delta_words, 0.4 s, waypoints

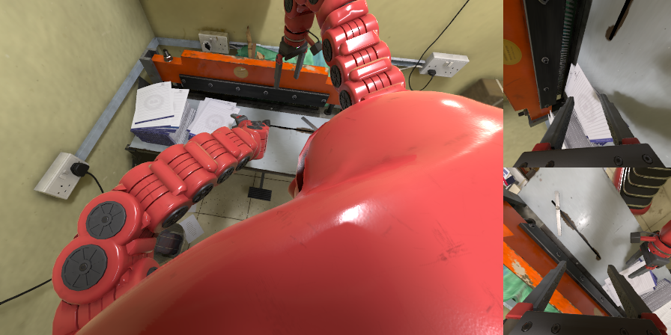R 126 474 576, 0 100 0, -83 0 -56, 80. L -71 652 530, -35 61 71, 28 79 -54, 50. Camera 733, 0 90 43, 100 0 0

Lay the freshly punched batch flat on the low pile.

R right 0 tipaway 0 L right 49 up 30 away 2 tipaway 7 cw 6 tipleft 3 open 1
